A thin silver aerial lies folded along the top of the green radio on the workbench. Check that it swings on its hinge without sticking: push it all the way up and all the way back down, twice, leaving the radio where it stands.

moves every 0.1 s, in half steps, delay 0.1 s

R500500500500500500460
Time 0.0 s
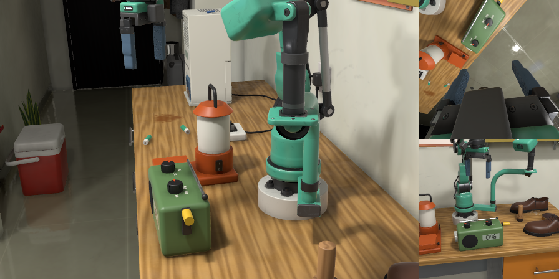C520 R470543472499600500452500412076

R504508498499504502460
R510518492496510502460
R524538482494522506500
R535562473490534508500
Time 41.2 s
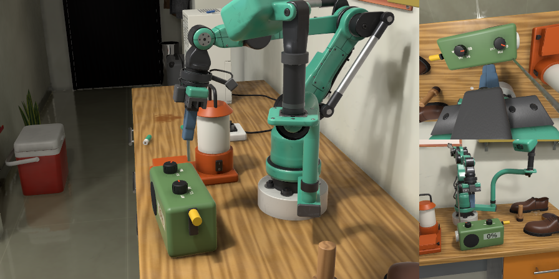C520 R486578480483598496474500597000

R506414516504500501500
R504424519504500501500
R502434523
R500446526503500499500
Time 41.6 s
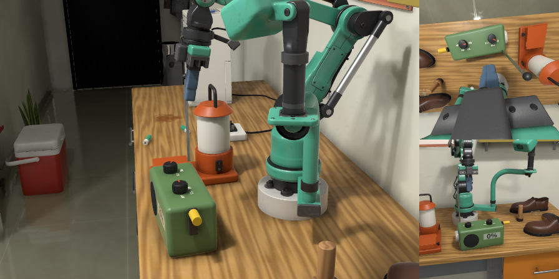C520 R487561483483599499474497596000

R498460525503500499500
R496470528
R495480530
R492488531502500501500
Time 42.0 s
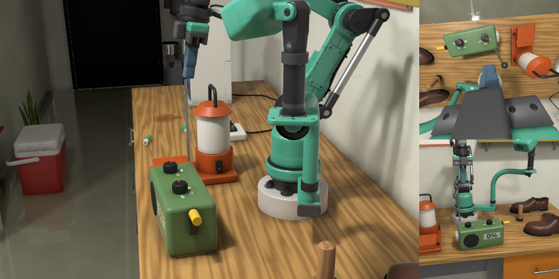C520 R487554488484599500474496596000

R492494531
R492498526
R493502517
R497506508
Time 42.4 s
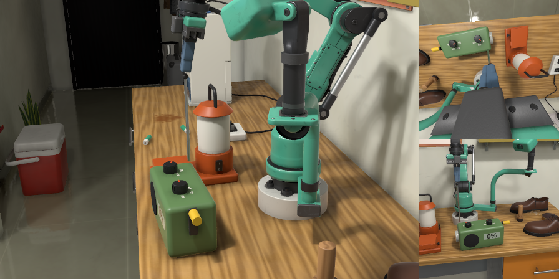C520 R485552495483599501474495596000

R499508502501500498500
R500510500
R500512500
R500516500
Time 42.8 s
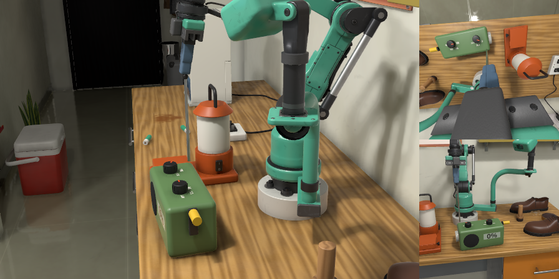C520 R485553495484599501474495596000

R500518500
R502520494
R503520488498500499500
R504520479497500501500
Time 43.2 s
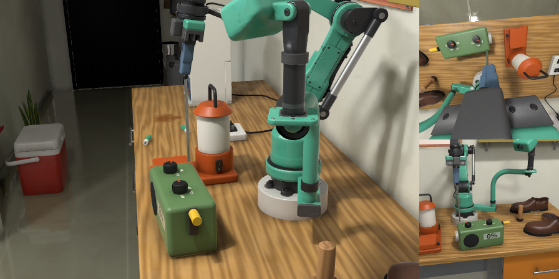C520 R485553495483599501474494596000

R507522471496500499500
R510522463494500501500
R512522456493500503500
R515526445493500503500
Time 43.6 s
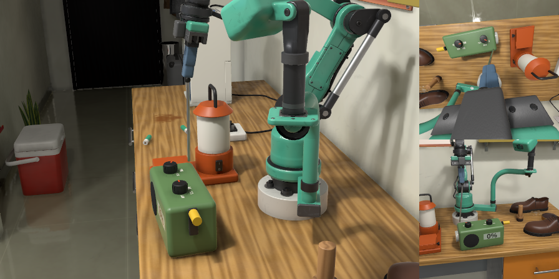C520 R487554489482598498474497596000

R518530433494500501500
R522540423
R522550419497502501500
R522564419494502498500
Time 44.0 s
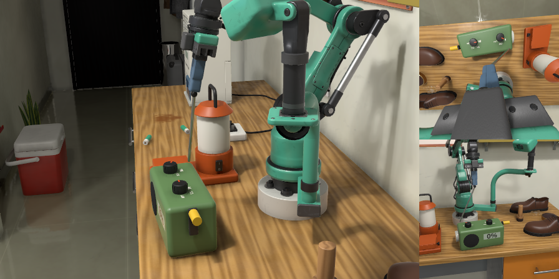C520 R491558475480598495473499596000

R522574423491500496500
R521584432487500498500
R518592443483502501500
R515596452482502502500
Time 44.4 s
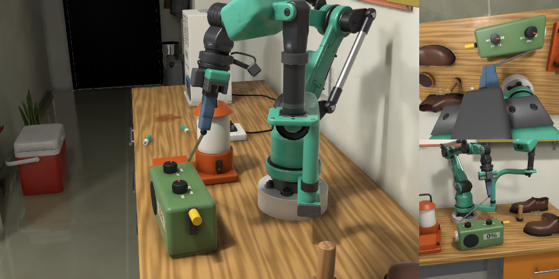C520 R495572459480597488474507596000

R512594460484500502500
R509584475490500501500
R505572484
R504558491
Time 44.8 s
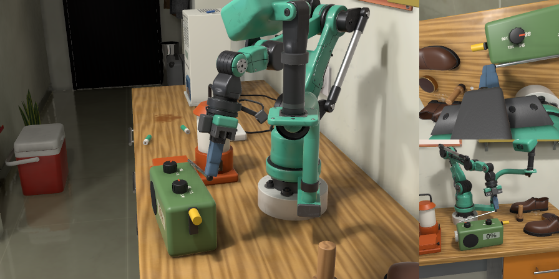C520 R497590452479595479474515595000

R503544495
R502530497
R501518498
R501516498
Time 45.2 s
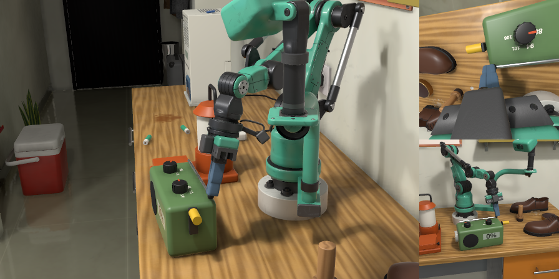C520 R497597451479595479474515595000

R501514498
hold
R501514498499500497500
hold
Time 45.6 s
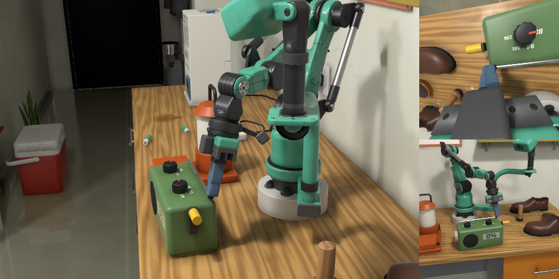C520 R497597451479595479474515595000

hold
R501502498
R503492499
hold
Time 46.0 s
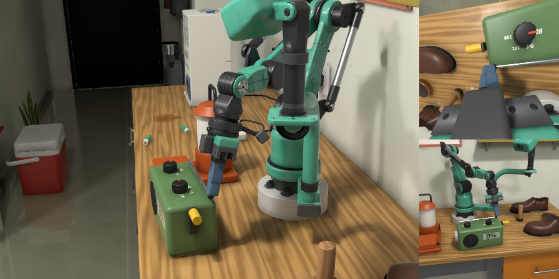C520 R497597451479596479474515595000

R501496498
R500498500499500502500
hold
hold
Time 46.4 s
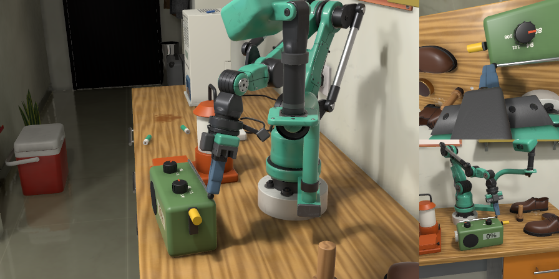C520 R497596451479595479474516595000

R500482500500500500540
R506462499500500500540
R519438500500500500540
R533422500500500500540
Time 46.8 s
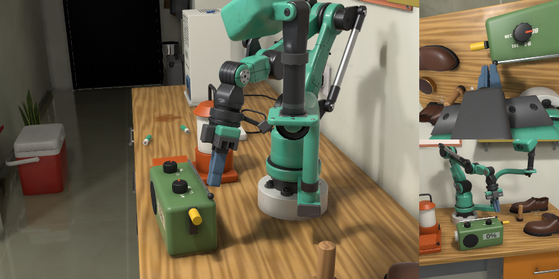C520 R498591451479595479474516595013

R535434501500500500540
R528456501500500500534
R516478501
hold
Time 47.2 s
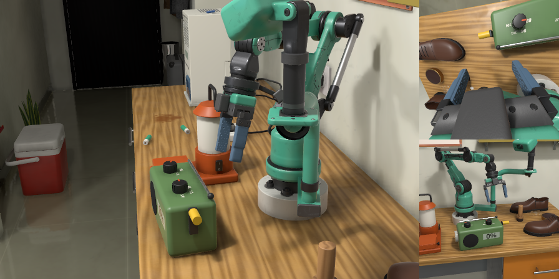C520 R504578452479595479474516595076

hold
hold
hold
hold
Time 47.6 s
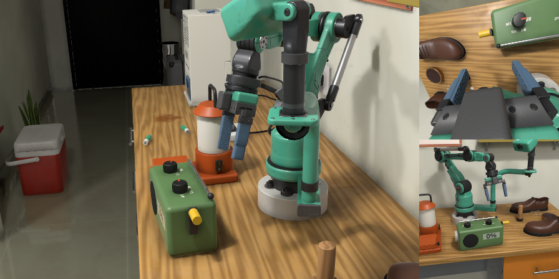C520 R505578452479595479474516595076

hold
hold
hold
hold
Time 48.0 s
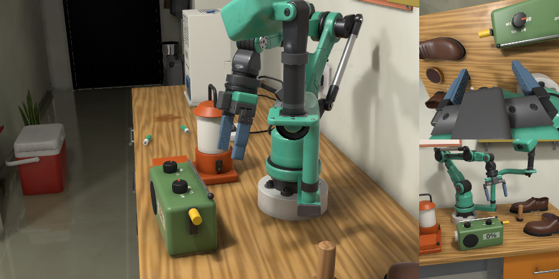C520 R505578452479595479474516595076

hold
hold
hold
hold
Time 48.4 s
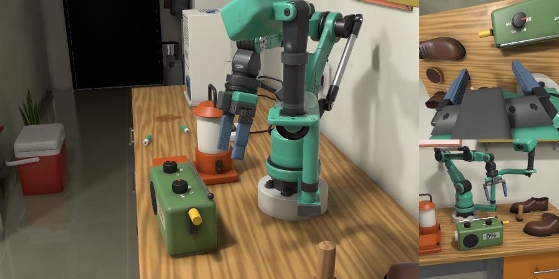C520 R505578452479595479474516595076

hold
hold
hold
hold
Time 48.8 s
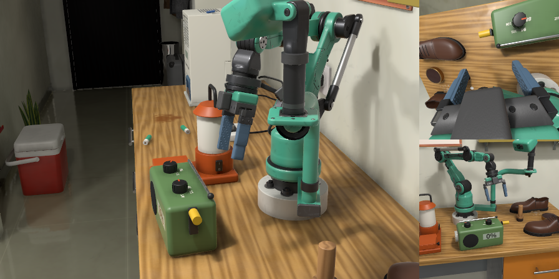C520 R505578452479595479474516595076

done
